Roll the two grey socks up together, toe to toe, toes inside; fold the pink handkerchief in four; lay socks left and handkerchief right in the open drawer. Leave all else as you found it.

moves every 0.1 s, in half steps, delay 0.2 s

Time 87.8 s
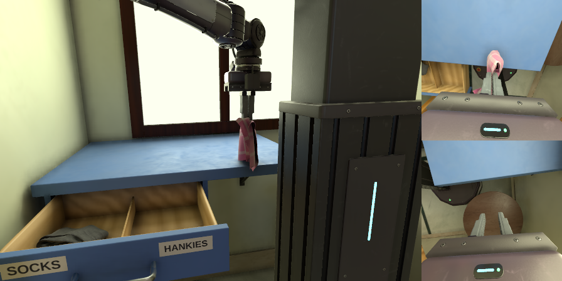C512 R588524466479598497485499599029e653421426 L521522407499600497598502519002e460452349

L450516415
L459532430498500498500
L467550444e475472487
L472562459e486488499
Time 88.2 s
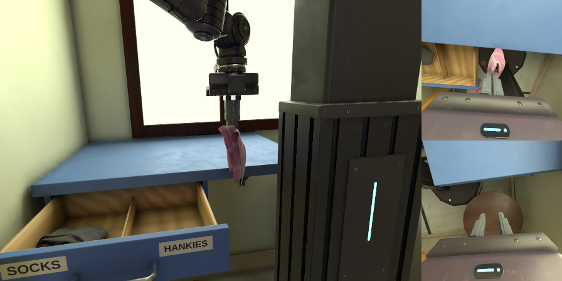C512 R588524466479598497485499599029e653421426 L510524388500600495598501518002e447439337

L474566469e498496500
L467560472
L455550474
L445538477
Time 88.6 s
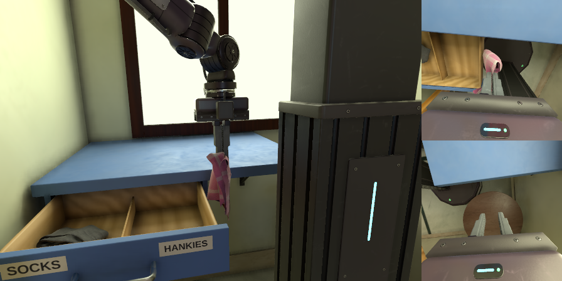C512 R588524466479598497485499599029e653421426 L504538380501600495598500518002e444435336

L439530481
L437528485
L439530485
L443532487
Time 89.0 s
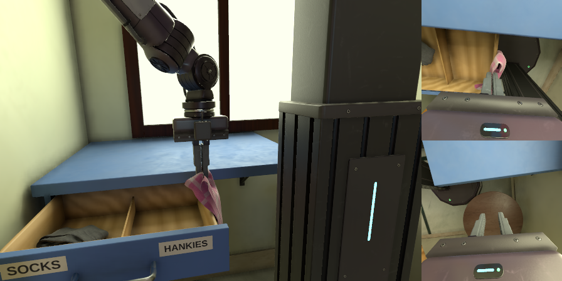C512 R588524466479598497485499599029e653421426 L492546376501600495598500519002e442432334

L447536487
L451540488
L452540490
L462532492
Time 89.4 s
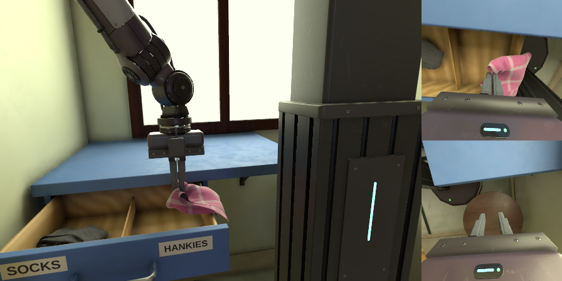C512 R588524466479598497485499599029e653421426 L480554373501600495598500519002e439430334

L474522495
L488510497
hold
hold
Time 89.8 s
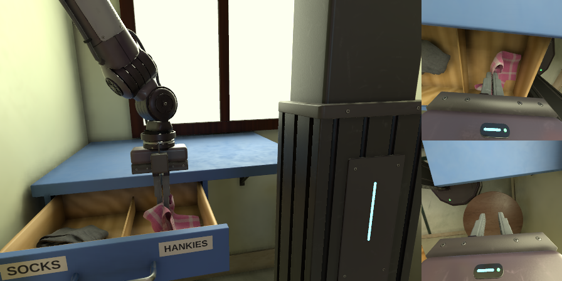C512 R588524466479598497485499599029e653421426 L472560372501600495598500519002e439431335

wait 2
L498500498
L492506498502500492500
L484512495503500486500
L478518493505500478500e483494513
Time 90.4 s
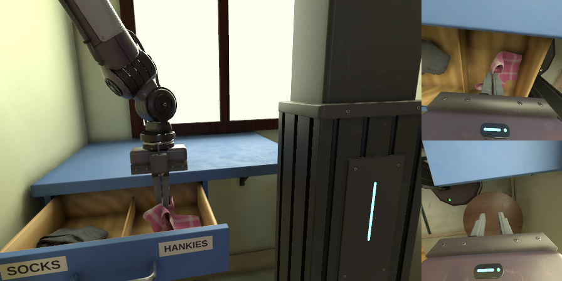C512 R588524466479598497485499599029e653421426 L472560372502600495598499519002e440431335

L474522493505500472500
L474524495505500470500
L478524495505500472500
L484526497505500474500
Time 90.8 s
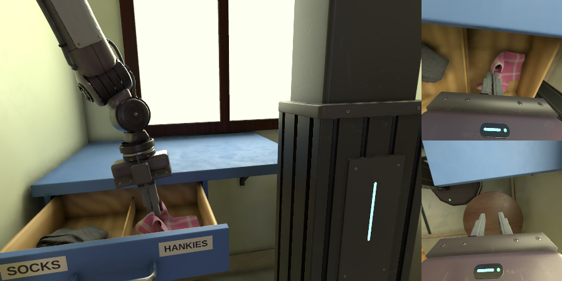C512 R588524466479598497485499599029e653421426 L467565371519598498597482518002e437430338

L488528497505500476500
L492526496503500480500
L494518498503500484500
L498508500
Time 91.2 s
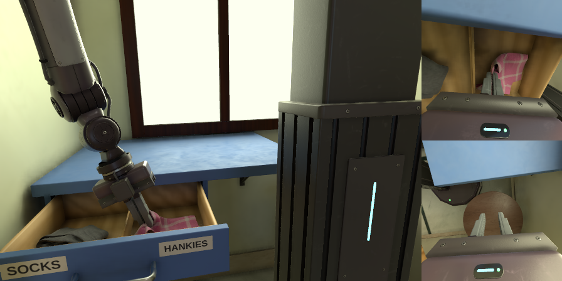C512 R588524466479598497485499599029e653421426 L464571370537593502591463517002e438435343

hold
L500500498
L500500498
L502500498500500500510
L502498500500500508508
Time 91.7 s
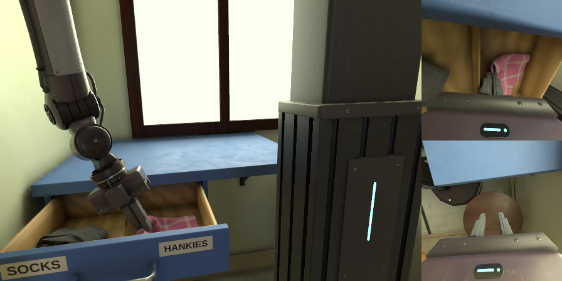C512 R588524466479598497485499599029e653421426 L463573370542591503589458517002e439438346

L502496500497500516518
L502496498495500520500
L502496498497500520500
L502496500499500512500
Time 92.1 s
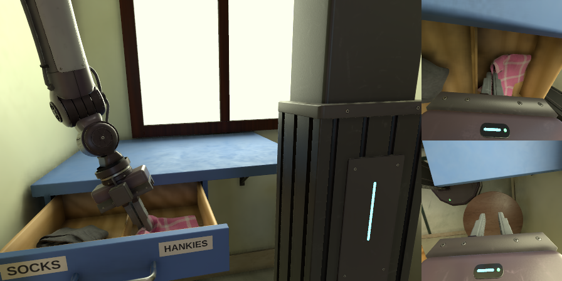C512 R587524466479598497485499599029e653421426 L463572370535594501592465518005e439437344

L500496498500500504500
L494488500498500508500
L490474498497500516500
L494456502497500524500
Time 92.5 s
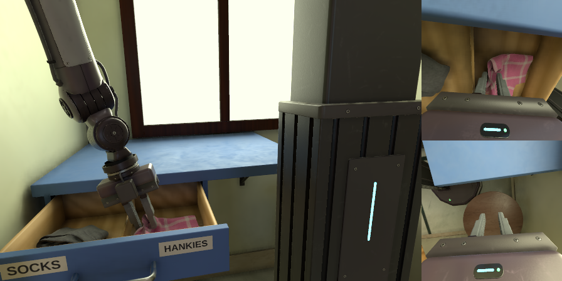C512 R588524466479598497485499599029e653421426 L464571370527596500595473518020e439435342

L502444506495500530500
L523444515495500526500
L541452522497500518500
L541466518497500512500
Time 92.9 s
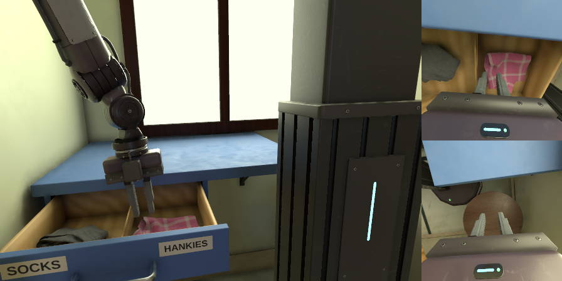C512 R587524466479598497485499599029e653421426 L463561371509600496598492518020e435429338

L529480511500500506500
L516492507500500502500
hold
hold
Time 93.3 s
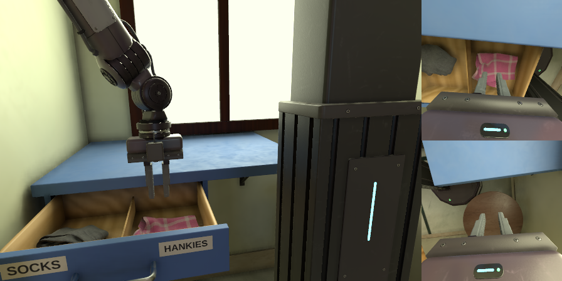C512 R588524466479598497485499599029e653421426 L471555375501600495598500519020e436428336

hold
L506510492502500500500
L515520487502498500500
L525534477504496502500
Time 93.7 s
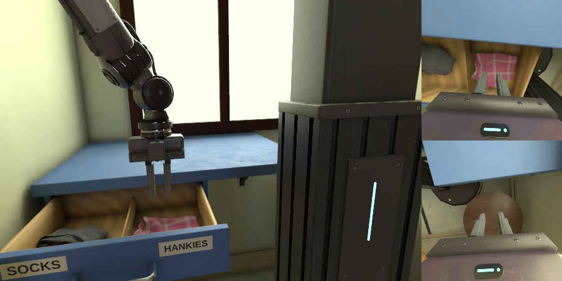C512 R588524466479598497485499599029e653421426 L471555375501600495598500519020e436428336

L532546468506494502500
L532552466506494500500
L527550473506496500500
L519544483
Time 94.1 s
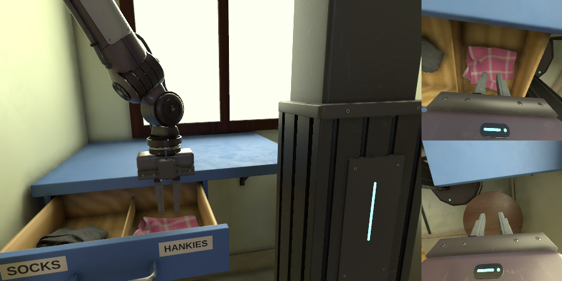C512 R588524466479598497485499599029e653421426 L477564370500600498598500522020e442433335

L508538490
L502532496
L500524498
L500512498
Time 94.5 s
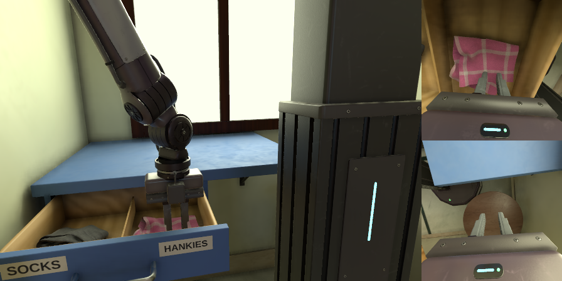C512 R588524466479598497485499599029e653421426 L480573367500600500597500523020e449439335

L500504498
hold
hold
hold
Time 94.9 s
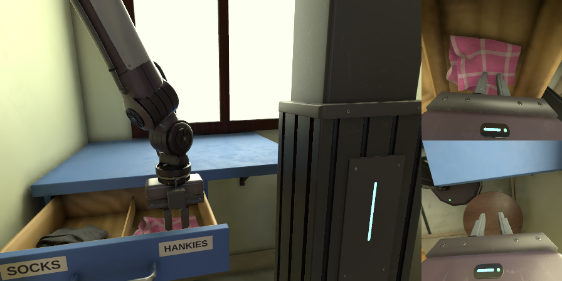C512 R588524466479598497485499599029e653421426 L480575367500600500597500523020e451441336

L498504496500502500500
L496504492500506500500
L493504486500512502500
L491504480500516502500
L489504477500516500500
L487504477500516500500
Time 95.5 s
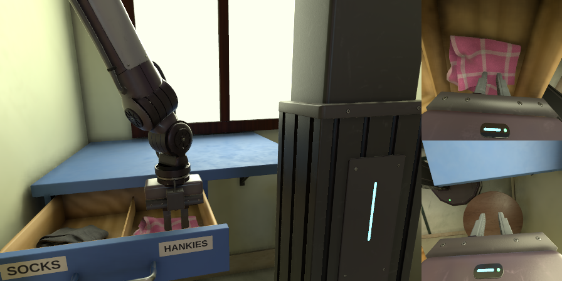C512 R588524466479598497485499599029e653421426 L480575366500600500598500519021e450440337

L489504477500518502500
L489504477498518502500
L489504477498516500500
L489504477500516500500
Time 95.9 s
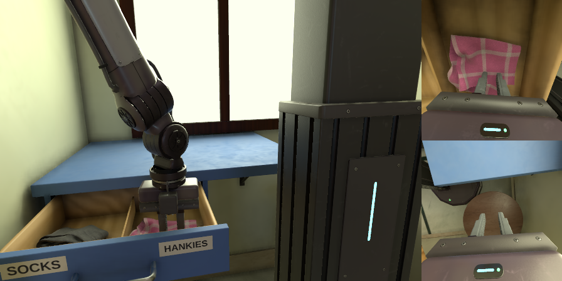C512 R588524466479598497485499599029e653421426 L478575362500600501600500506021e448439337

L491504482500514502500
L493504486498510502500
L495504490
L496504492500502500500
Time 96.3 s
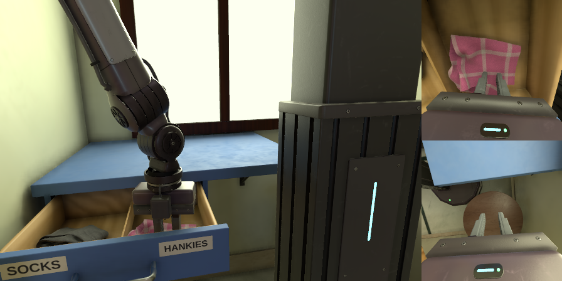C512 R588524466479598497485499599029e653421426 L477575359500600501600500495020e446438337

L496504494
hold
L496502494
L496492496
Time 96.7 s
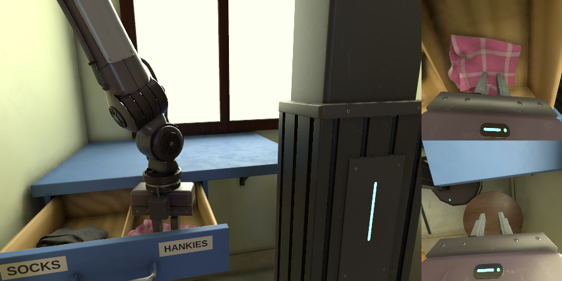C512 R588524466479598497485499599029e653421426 L477575358501600501600499493020e446438337

L496480500500498502500e482488501
L495468512500494502500
L493460524500488500500
L490456538500482498500
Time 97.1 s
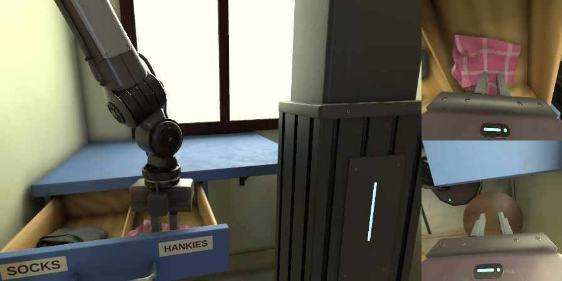C512 R588524466479598497485499599029e653421426 L476572358500600500600500494020e444437337

L484458549500478500500
L481460553500478500500
L484462549500480500500
L488470537500484500500
